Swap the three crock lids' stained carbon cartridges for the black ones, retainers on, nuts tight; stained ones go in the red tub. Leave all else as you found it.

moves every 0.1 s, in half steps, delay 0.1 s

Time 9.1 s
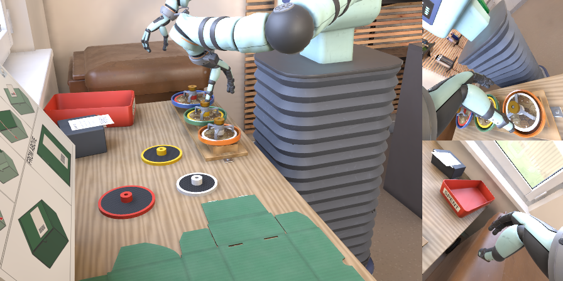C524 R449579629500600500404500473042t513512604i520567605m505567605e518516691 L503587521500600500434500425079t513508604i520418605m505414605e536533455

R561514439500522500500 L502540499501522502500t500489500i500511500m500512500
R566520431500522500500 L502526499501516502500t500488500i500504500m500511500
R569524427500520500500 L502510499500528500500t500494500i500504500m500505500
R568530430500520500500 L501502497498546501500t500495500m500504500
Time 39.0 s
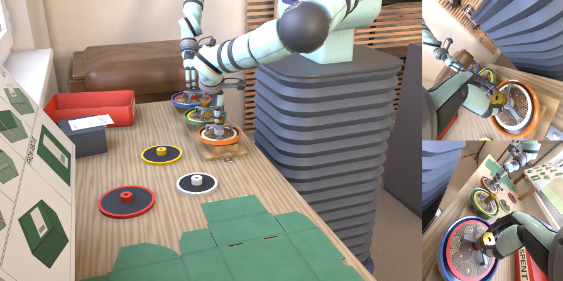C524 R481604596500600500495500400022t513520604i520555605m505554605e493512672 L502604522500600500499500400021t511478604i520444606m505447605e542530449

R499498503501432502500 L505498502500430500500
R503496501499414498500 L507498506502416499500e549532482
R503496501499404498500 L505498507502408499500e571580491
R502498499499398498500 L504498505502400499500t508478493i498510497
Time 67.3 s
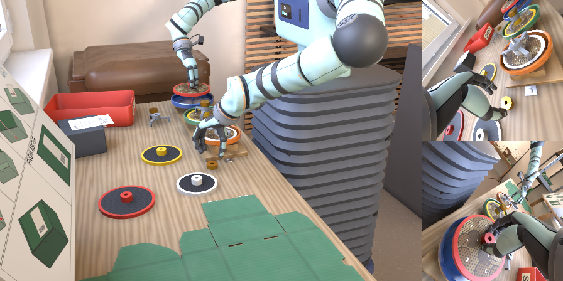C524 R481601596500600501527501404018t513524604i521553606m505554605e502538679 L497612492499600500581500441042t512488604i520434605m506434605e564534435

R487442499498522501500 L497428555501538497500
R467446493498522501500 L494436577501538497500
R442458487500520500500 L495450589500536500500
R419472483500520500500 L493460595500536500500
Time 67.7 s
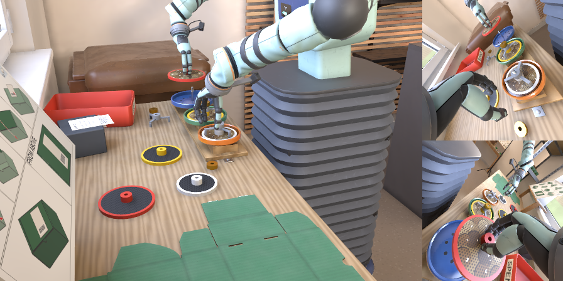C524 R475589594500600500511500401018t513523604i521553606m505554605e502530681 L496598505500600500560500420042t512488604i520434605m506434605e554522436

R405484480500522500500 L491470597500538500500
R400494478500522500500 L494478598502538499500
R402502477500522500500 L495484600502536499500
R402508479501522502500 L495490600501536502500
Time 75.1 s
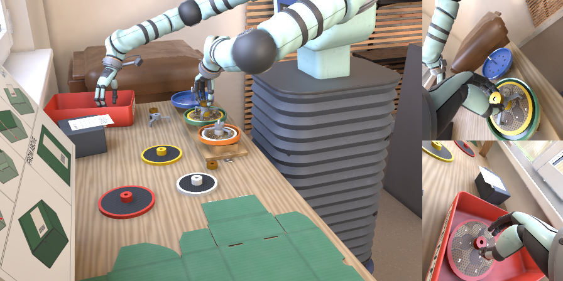C524 R413613580501600500451500413036t513515604i520564605m505563605e480550643 L493605557501600500556499417022t512478604i520444605m505443606e523548467

R502486499 L500498500497400503500
L500496500498406501500
R502496499 L502496499498424501500
L502496499497448503500t501485496i499506499m500508497
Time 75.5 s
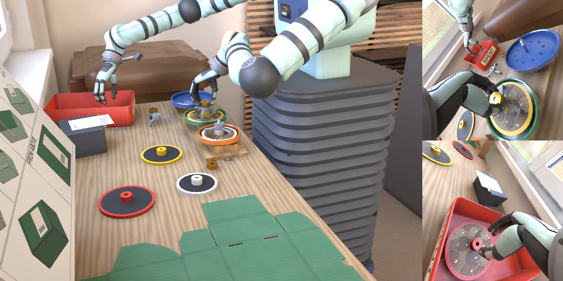C524 R413609580501600500451500413036t513515604i520563605m505563605e480549643 L493605557501600501599499487022t512478604i520444605m505443606e526564479

R504496499 L502496499496472501500t500497500i500501500m500502500
Lt500501500i500499500m500499500
L502498499498504501500t500501500i500499500m500499500
L504498499499516503500t500501500i500498500m500498500
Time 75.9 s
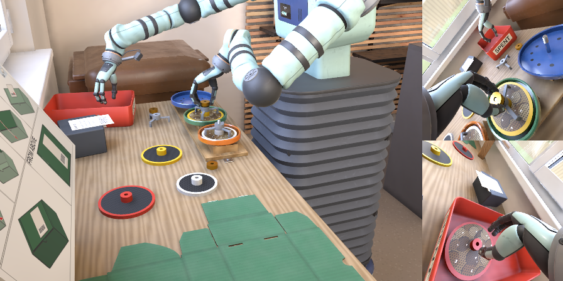C524 R413609580501600500451500413036t513515604i520563605m505563605e480549643 L492604557500600500599499512025t512480605i521443605m505442606e528571486

L503496497500532500500t500502500i500497500m500497500
L501498497500552500500t500506500i500493500m500493500
L502498499500576500500i500493500m500495499
L504496499500592500500t501503499i500496500e486424433
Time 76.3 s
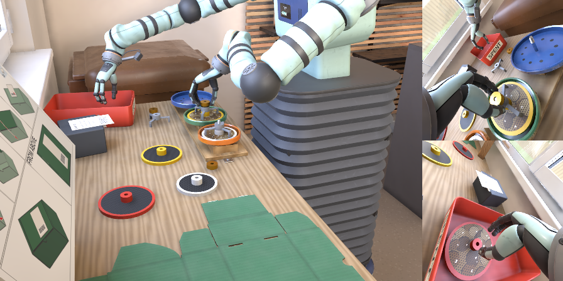C524 R413609580501600500451500413036t513515604i520563605m505563605e480549643 L492605557500600500599500488031t512483605i521440605m505439606e527565480

L502496499502598499500
L502496499502598499500
L504496499502598499500
L502496499501598497500
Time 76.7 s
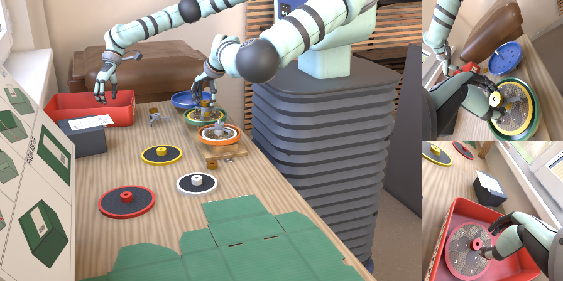C524 R413609580501600500451500413036t513515604i520563605m505563605e480548643 L493605557500600499566500425038t513486604i521435605m505436605e523549468

L497496499500596500500e463428520
L496494500501592502500
L500494500502594499500i499500500
L504494500501598497500
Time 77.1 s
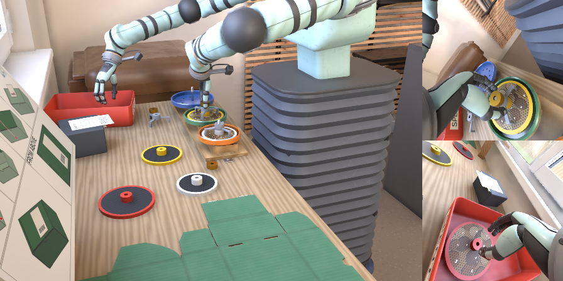C524 R413609580501600500451500413036t513515604i520563605m505563605e480549644 L492605557499600499499499400038t513486604i521436605m505435605e516535471

L504496500502600499500
L503498501502600499500
L503498501500598500500
L504498500498598501500
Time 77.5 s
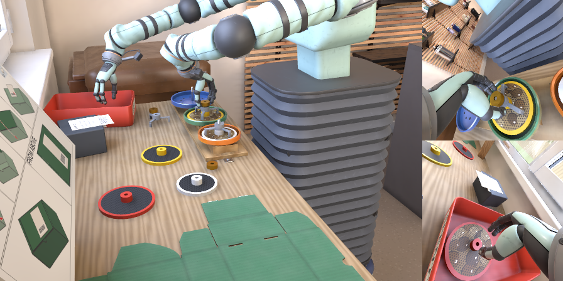C524 R413609580501600500451500413036t513515604i520563605m505563605e480549644 L492605557500600501430501428038t513486604i520435605m505435605e512541484

L504496499498598501500
L504496499498598501500e485484587
L504498499499598503500
L501498497499596503500t500497500i500503500m500503500
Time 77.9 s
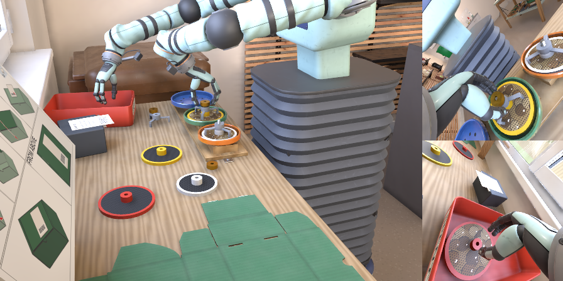C524 R413609580501600500451500413036t513515604i520563605m505563605e480548644 L492604557501600501401501486038t513486604i520435605m505435605e508539502

L501498497497586503500t500496500i500505500m500505500
L504498499497572503500
L504498499499548503500t500496500i500505500m500505500
L501496497498526501500i500504500m500505500
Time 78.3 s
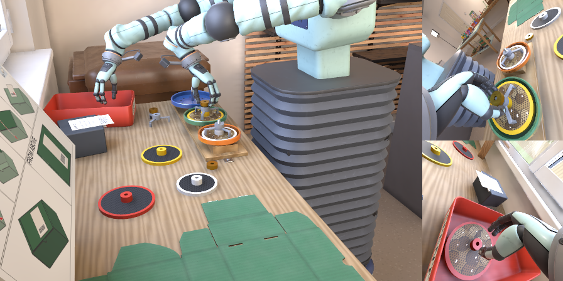C524 R413609580501600500451500413036t513515604i520563605m505563605e480548643 L493605557500600500418500557031t513483604i520439605m505439605e507538513

L501496497500512500500t500497500i500502500m500505500
L502498499t500497501i500499500m501500500
L502498499t500500501m500499500
Lt500494499i500505499m500504498
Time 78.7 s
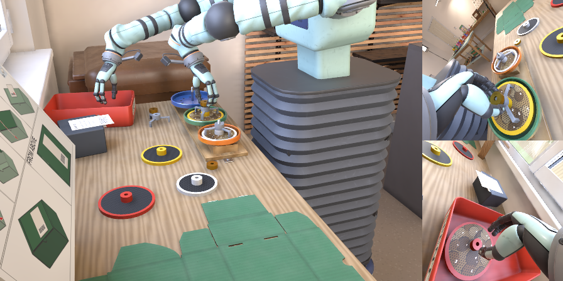C524 R413609580501600500451500413036t513515604i520563605m505563605e480548643 L493605557500600501426500567026t513480605i520441605m506442606e507538514

Lt501486496i499510498m499509497
Lt502480493i499512497m499512496
L502496499498494501500t501485495i499509498m500509497
L502496499498476501500t501488497i499507499m500507498
L504496499501452502500i499507498
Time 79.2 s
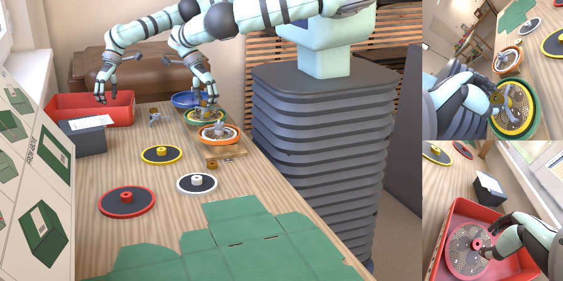C524 R413609580501600500451500413036t513515604i520563605m505563605e480549643 L492605557500600500423500564022t513478604i520443605m505443605e507537514

L503496497503426501500t502486496i499508498m500508497
L501498497502406499500t501488497i499507498m500507498
L502498499500398500500t502486496
L504496499500396500500t502484495i498508498m500508497e508506424
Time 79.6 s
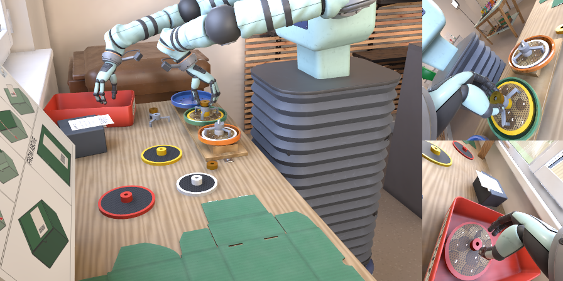C524 R413609580501600500451500413036t513515604i520563605m505563605e480548643 L492605557500600500400500508023t512479604i521443605m505443605e507539506

L504496499502396499500t502482494i498509497m500509496
L502498499502398499500t503481494m500510496
L502496499500396500500
L503496497500396500500m499509497e527494417
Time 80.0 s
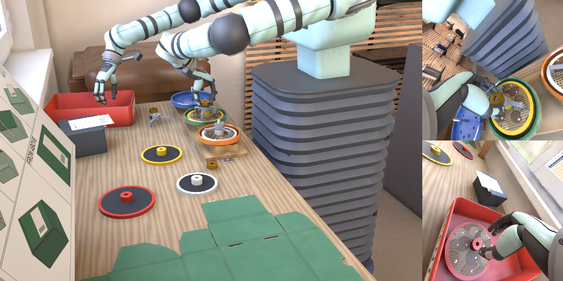C524 R413609580501600500451500413036t513515604i520563605m505563605e480548643 L492605557500600500418500442022t513478604i520443605m506444605e510540488

L503498497503398501500
L501498497501400502500
L504498499500406500500
L504498499502414499500e508472476
